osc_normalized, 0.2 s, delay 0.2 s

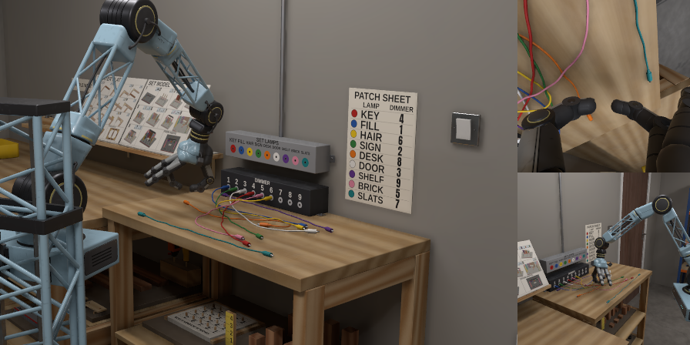R 705 -27 83, 5 30 -95, -57 79 22, 23, tips 0 -24 158, 30 125 157, 0 22 160, -30 125 157. Base. Camera -1297 -1089 573, 91 37 -19, 38 -93 1

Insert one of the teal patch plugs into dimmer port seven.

[-0.189, 0.227, -0.026, -0.041, -0.072, 0.291, 0.70, 0.000, 0.000, 0.000, 0.000, 0.000, 0.000, 0.000, 0.000, 0.000, 0.000, 0.000, 0.000, 0.000, 0.000, 0.000]
